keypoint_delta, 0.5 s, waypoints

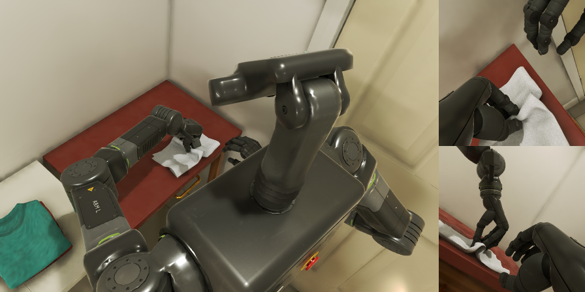R 157 873 704, -63 61 48, -48 -79 38, 26, tips 15 26 124, 21 67 126, 4 67 125, -13 68 122, -28 70 109. L 33 903 743, 0 100 0, -64 0 -77, 0, tips 15 -38 126, 23 -51 126, 4 -51 126, -13 -47 122, -28 -49 110. Base. Camera 1699, 11 76 64, 99 -14 0

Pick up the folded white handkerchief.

R500500501502504497497497501t500500500i500500500r500500500l500500500 L499448499499499499499499500t502477491i498512496m500505497r500499500l500500500 B500500500
